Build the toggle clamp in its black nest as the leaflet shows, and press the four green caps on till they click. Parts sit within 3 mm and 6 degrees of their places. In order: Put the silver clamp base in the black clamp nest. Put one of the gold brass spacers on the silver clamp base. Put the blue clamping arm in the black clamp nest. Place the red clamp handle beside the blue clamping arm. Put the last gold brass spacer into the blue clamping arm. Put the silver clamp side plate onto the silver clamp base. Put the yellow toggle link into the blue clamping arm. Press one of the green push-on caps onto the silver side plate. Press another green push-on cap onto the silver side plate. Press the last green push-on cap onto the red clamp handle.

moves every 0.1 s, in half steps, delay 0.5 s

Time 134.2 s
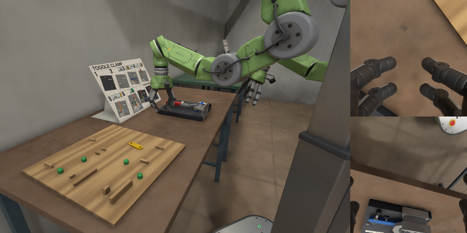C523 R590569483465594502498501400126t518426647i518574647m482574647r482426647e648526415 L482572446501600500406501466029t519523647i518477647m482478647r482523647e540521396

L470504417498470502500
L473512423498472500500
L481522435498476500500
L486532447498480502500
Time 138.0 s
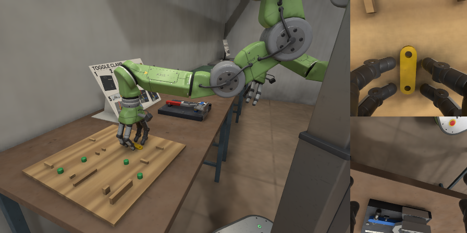C523 R590569483465594502498501400126t518426647i518574647m482574647r482426647e648526415 L460590404501600500440500420029t519523647i518477647m482478647r482523647e536527389

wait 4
Lt500497500i500502500m500502500r500498500
Lt500495500i500505500m500505500r500495500
Lt500495500
Lt500495500i500505500m500505500r500495500
Lt500495500i500505500m500505500r500495500
Lt500495500i500505500m500505500r500495500
L502500498t500499500i500501500m500502500r500495500
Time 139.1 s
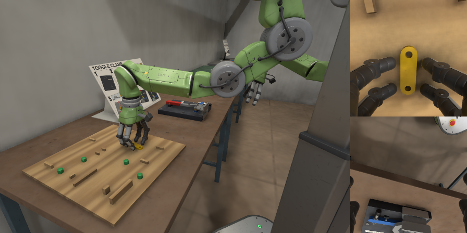C523 R590569483465594502498501400126t518426647i518574647m482574647r482426647e648526415 L460590404500600500440500420028t519522647i518478647m482478647r482523647e536527389

Lt500497499i500503499m500503499r500497499
Lt500494497i500508497m500508497r500493497
L502502498t500493497i500510496m500510496r500492496
hold
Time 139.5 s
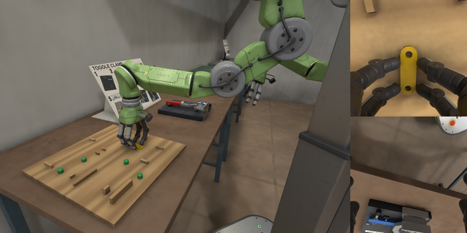C523 R590569483465594502498501400126t518426647i518574647m482574647r482426647e648526415 L460590404500600500440500420017t519516647i518483647m482483647r482517647e536527389

hold
L502504498m500507498r500495499
Li500505499r500495499
L500504498
hold
L502502498
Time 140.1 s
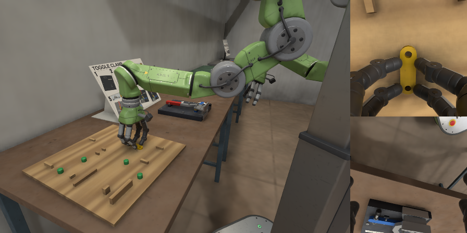C523 R590569483465594502498501400126t518426647i518574647m482574647r482426647e648526415 L460590404500600500440500420011t519513646i518485646m482486646r482513645e536527389

hold
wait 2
L500500498
hold
hold
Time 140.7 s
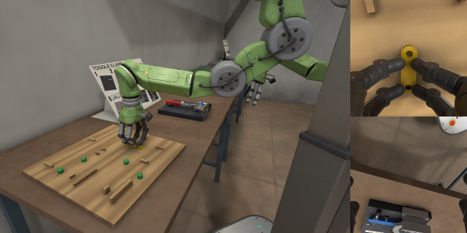C523 R590569483465594502498501400126t518426647i518574647m482574647r482426647e648526415 L460590404500600500440500420005t519509645i518488645m482488645r482512645e536527389

L502500500
hold
L500500498
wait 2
L502500500
hold
Lt500501500i500501499m500502499r500498499
Lt500507501i500495500m500495500r500504500
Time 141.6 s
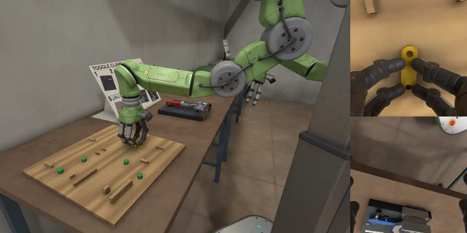C523 R590568483465594502498501400126t518426647i518574647m482574647r482426647e648526415 L460590404500600500440500420005t519510645i518489645m482488645r482512645e536526389

Lt500512502i500489501m500490501r500510501
Lt500512502i500489502m500489502r500511502
Lt500508501m500492501r500509501
Lt500503500r500504500
Lr500501500
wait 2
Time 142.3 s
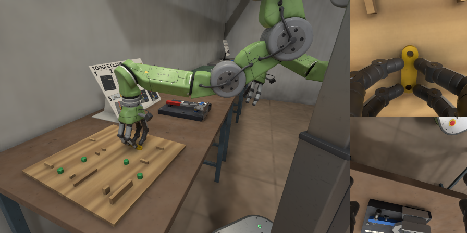C523 R590569483465594502498501400126t518426647i518574647m482574647r482426647e648526415 L460590404500600500440500420015t519516646i518485645m482485646r482515645e536526389

L502496500
L502492500
L502488500
L502488498
L502490498
hold
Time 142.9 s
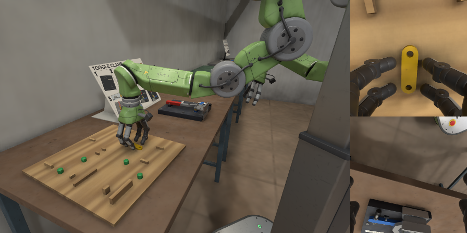C523 R590568483465594502498501400126t518426647i518574647m482574647r482426647e648526415 L460590404501600500440500420029t519523647i518478647m482477647r482523647e536526389

L500496500
hold
hold
hold
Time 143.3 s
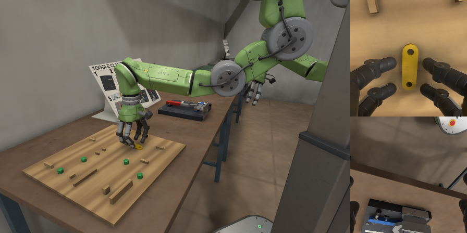C523 R590569483465594502498501400126t518426647i518574647m482574647r482426647e648526415 L460588404500600500440500420029t519523647i518478647m482477647r482523647e536526389

Lt500505502i500494502m500495502r500505502
Lt500520505i500479504m500480504r500520504
Lt500535504i500465503m500463503r500537503
Lt500542498i500461499m500459499r500541499
